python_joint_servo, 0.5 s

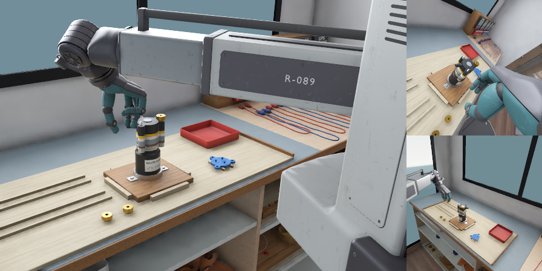R joints -52 91 138 -36 -101 103, 509 404 223, 1 0 -100, 58 -82 1, 31, tips 15 24 122, 24 70 122, 6 71 123, -8 31 78, -18 32 70. Torso joints 710. Base. Camera -399 533 572, 87 -31 -38, -32 -95 3
arm.servo_j([-0.903, 1.593, 0.138, -0.633, -1.758, 1.790])
arm.gripper.move(0.031)
arm.move_thumb(0.015, 0.024, 0.122)
arm.move_index(0.024, 0.070, 0.122)
arm.move_middle(0.006, 0.071, 0.123)
arm.move_ring(-0.008, 0.031, 0.078)
arm.move_little(-0.018, 0.032, 0.070)
torso.move(0.710)
base.move(0.000, 0.000, 0.000)

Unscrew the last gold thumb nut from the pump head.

arm.servo_j([-0.693, 1.628, 0.197, -0.565, -1.990, 2.072])
arm.move_index(0.023, 0.069, 0.122)
arm.move_ring(-0.009, 0.031, 0.077)
